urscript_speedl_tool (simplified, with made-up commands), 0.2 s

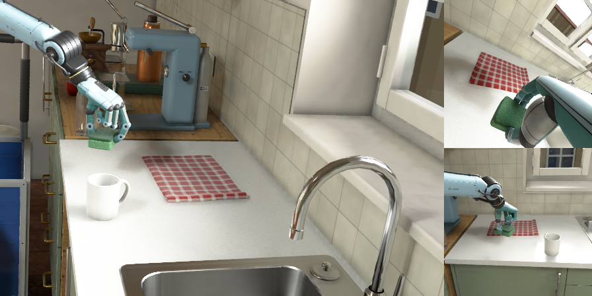R -258 585 1637, 0 100 1, 99 0 -12, 51, tips 18 19 148, 29 87 150, 7 87 150, -12 48 77, -25 47 69. Camera 711, 4 34 94, 99 -11 0

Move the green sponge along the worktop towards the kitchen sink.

speedl(in_tool([-0.216, 0.081, -0.074, 0.04, -0.01, 0.33]), a=5)
rq_move(176)
set_thumb([0.000, 0.000, 0.000])
set_index([0.000, 0.000, 0.000])
set_middle([0.000, 0.000, 0.000])
set_ring([0.000, 0.000, 0.000])
set_little([0.000, 0.000, 0.000])
